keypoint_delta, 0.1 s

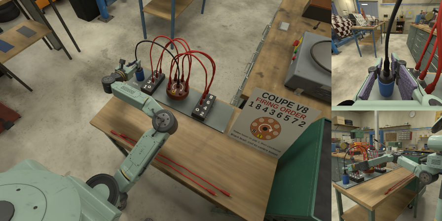R -187 693 738, 42 25 87, 90 0 -43, 22. Base. Camera 851, -1 86 51, 100 1 0

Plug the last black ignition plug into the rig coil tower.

R500501500494500503506500497
